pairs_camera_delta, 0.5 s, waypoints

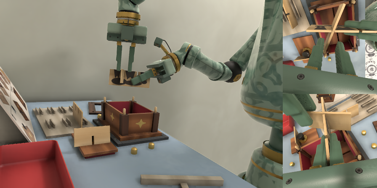R -22 -42 675, -87 43 -24, -30 -8 95, 3. L -51 -80 635, -10 98 18, 99 8 10, 22. Base. Camera 231, 9 -98 -18

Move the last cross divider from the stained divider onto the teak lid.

R: position x=+0 y=-5 z=+2 rotation rx=+7.2 ry=+0.6 rz=+0.5 grip=-3 | L: position x=+0 y=+0 z=+0 | base forward=+0 left=+0 turn_left=+0.0
